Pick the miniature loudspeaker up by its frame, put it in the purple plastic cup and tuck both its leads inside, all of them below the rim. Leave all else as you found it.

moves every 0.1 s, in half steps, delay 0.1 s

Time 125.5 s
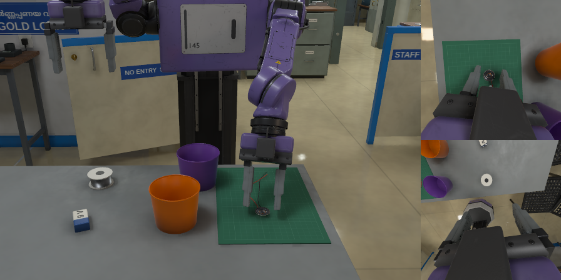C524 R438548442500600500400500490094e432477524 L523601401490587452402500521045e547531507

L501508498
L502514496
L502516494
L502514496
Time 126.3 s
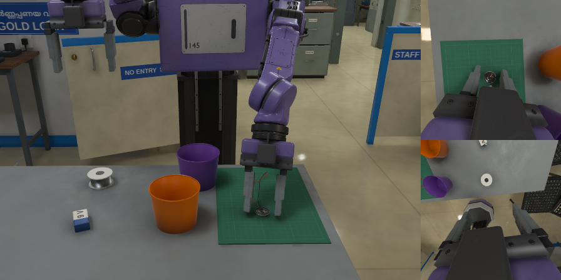C524 R438547442500600500400500490094e432477524 L524604401490587451402500521045e547536507

hold
hold
L500504500500500500494
hold
hold
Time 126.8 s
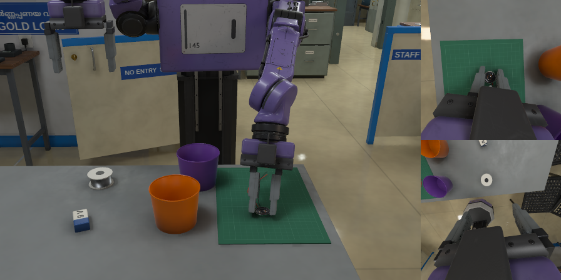C524 R438547442500600500400500490094e432477524 L524604401489587452402500521027e548537507

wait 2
L500494500
L498480499500502500500
L493452501497502501500
L485428504497504503500
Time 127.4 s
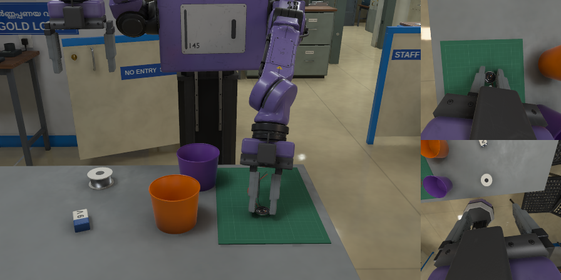C524 R438548442500600500400500490094e432477524 L524603401489587452402500521027e548535507

L473406506494508504500
L462396507493512506500
L455388509492514508500
L450386511492514509500
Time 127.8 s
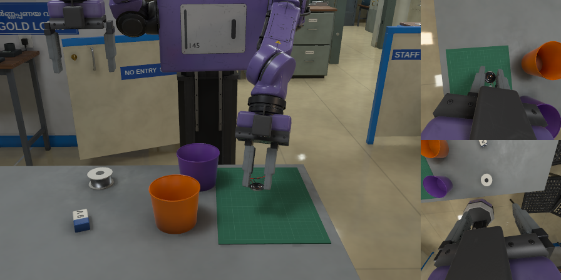C524 R438548442500600500400500490094e432477524 L519588401486585449403499525027e548521508

L450384511489514510500
L445386511489514510500
L438398512487516510500
L426416516486518507500
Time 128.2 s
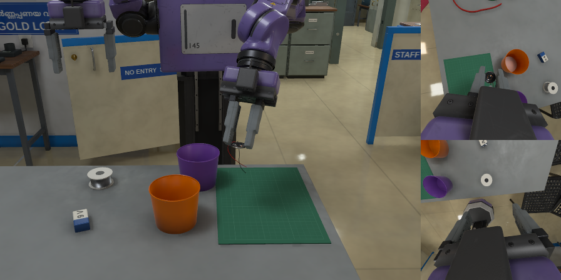C524 R438548442500600500400500490094e432477524 L510568403476580446406495534027e548508512

L412440516484520506500
L402456519483522504500
L398470519483522504500
L400476520481522503500
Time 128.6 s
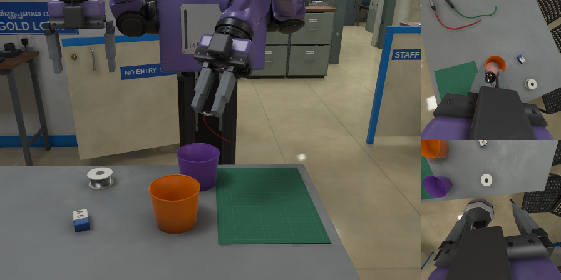C524 R438548442500600500400500490094e432477524 L496555406467574442411495545027e545503515

L418484517484518502500
L442488514488514502500
L468494508493508501500
L483496504e503504497
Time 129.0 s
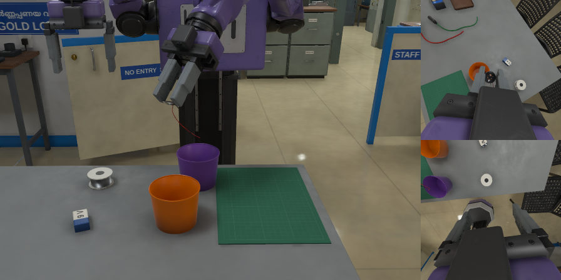C524 R437548442500600500400500490094e432477524 L480552409459568439417500555027e540503517

hold
hold
hold
hold
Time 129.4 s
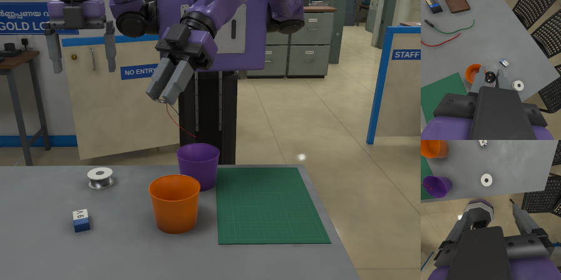C524 R438548442500600500400500490094e432477524 L478551409458567439418500557027e540504516

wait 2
Le509502495
Le520506489
Le529512484
Le531516483
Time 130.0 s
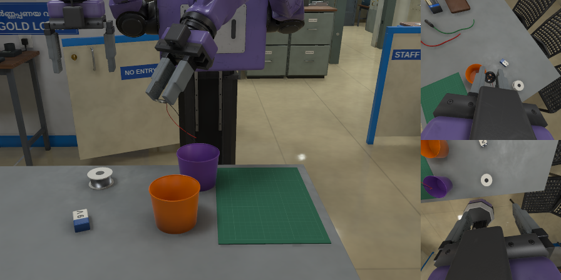C524 R437548442500600500400500490094e432477524 L478551409458567439418500557027e542504516

Le531518483
Le530522482
Le530524482
L500500500e528530482
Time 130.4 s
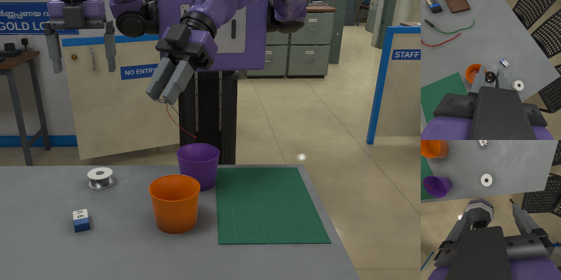C524 R438548442500600500400500490094e432477524 L478551409458567439418500557027e547507513

Le527532483
R500500500 Le524536484
L502508501e523534486
L505528504e524526489
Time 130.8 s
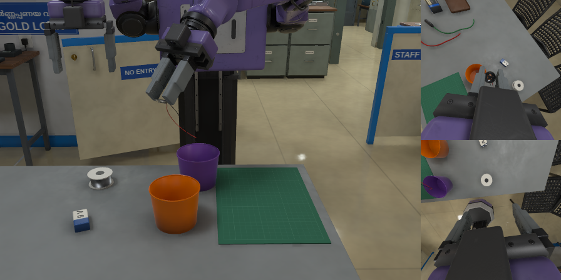C524 R438548442500600500400500490094e432477524 L478551409458567439418500557027e552512510

L507554509
L512578518
L518590530505500498500
L529588543511498494500
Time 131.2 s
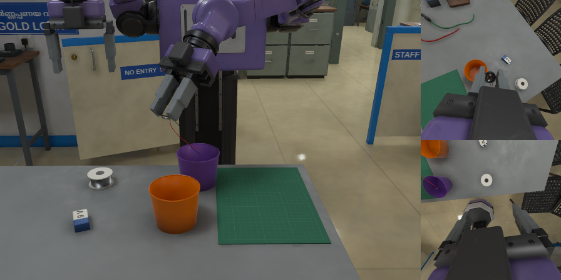C524 R437548442500600500400500490094e432477524 L479561411458567439418500557027e556516508

L537576555517494490500
L545562563523488486500e527474508
L544550565530484482500e514476508
L541548561533480479500e500486504
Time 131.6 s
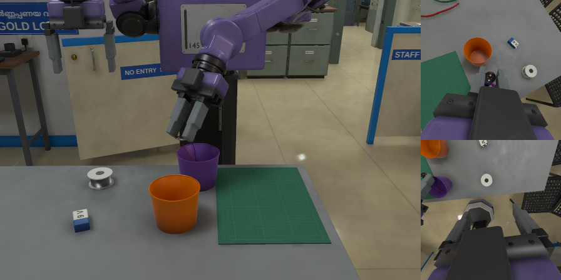C524 R438548442500600500400500490094e432477524 L486575421465575444415499553027e562513509

L533552549535480480500
L524558535537478481500
L516566522538476484500
L510572513535474485500
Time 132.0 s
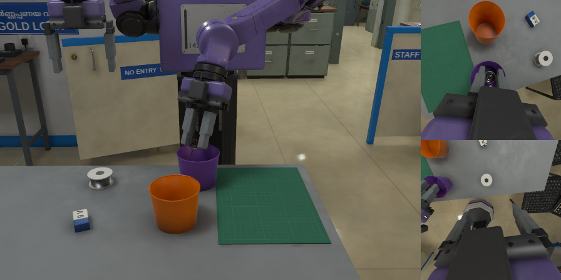C524 R438547442500600500400500490094e432477524 L492584429480589459409499541027e561512509

L504574506532474488500e439574489
L501570503528476490500
L501564503523480493500
L501550503516486494500
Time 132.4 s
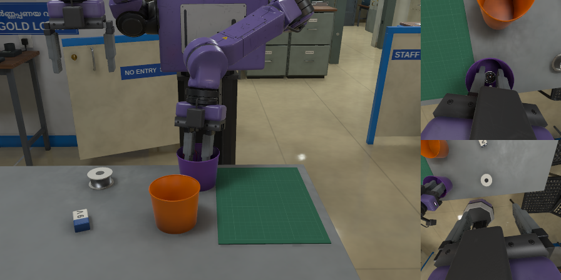C524 R437548442500600500400500490094e432477524 L492597430492597476403499526027e550524507

L501534503511492496500
L500518500
L500508500
hold
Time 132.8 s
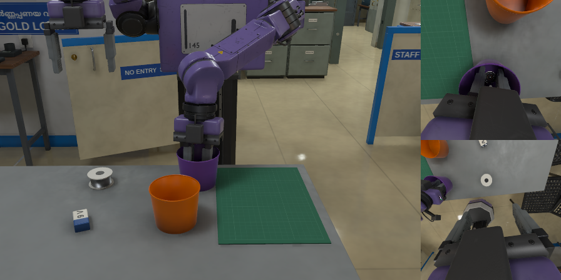C524 R437548442500600500400500490094e432477524 L493603431496598482402500521027e543532508

hold
hold
L500500500500500500510
L500500500500500500505
hold
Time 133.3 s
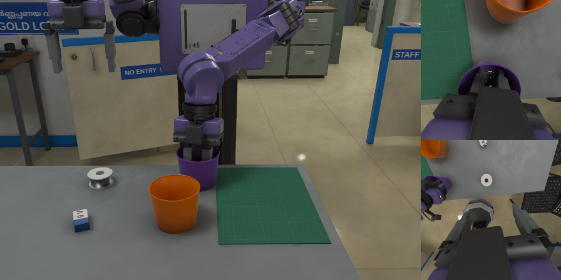C524 R437548442500600500400500490094e432477524 L493604431496598481402500521034e543533508

hold
L500496500
L500484500
L500464500
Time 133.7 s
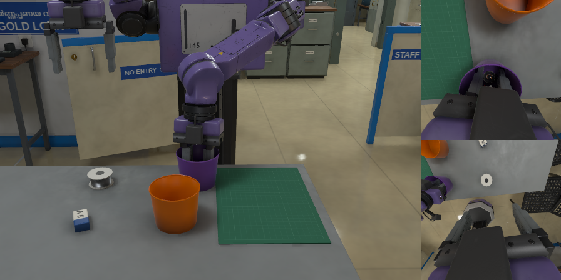C524 R437548442500600500400500490094e432477524 L492604430496598481402500521032e543533508

L502438501
L502414501
L503396503502500501500
L502388505504502502500
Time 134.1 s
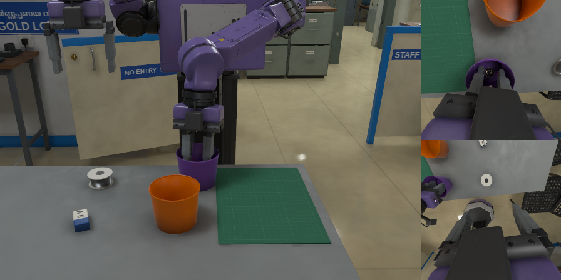C524 R437548442500600500400500490094e432477524 L493594430496598481402500521032e544527508

L500388509505502504500e507458505
L500404509507500505500
L502434505
L503464503
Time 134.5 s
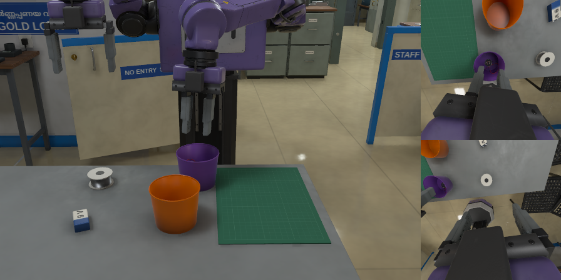C524 R437548442500600500400500490094e432477524 L493575432493598483403497522032e545519509

hold
hold
hold
hold
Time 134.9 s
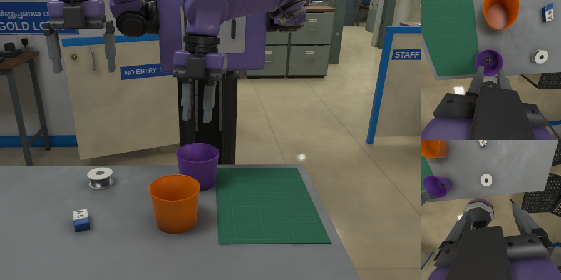C524 R437548442500600500400500490094e432477524 L493570432493599485402496522032e545518509

hold
hold
hold
hold
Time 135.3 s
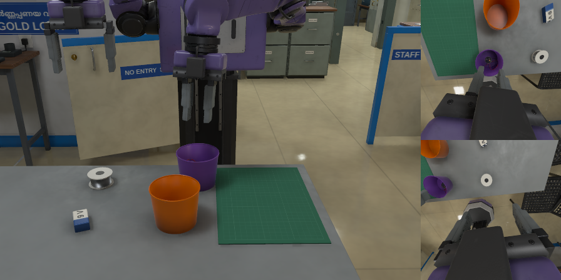C524 R438548442500600500400500490094e432477524 L493570432493599485402496522032e545518509

hold
hold
hold
hold
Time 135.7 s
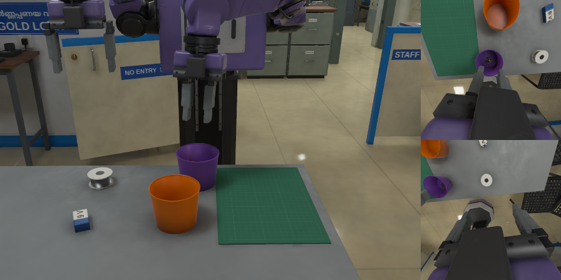C524 R438548442500600500400500490094e432477524 L493570432493599485402496522032e545518509

done
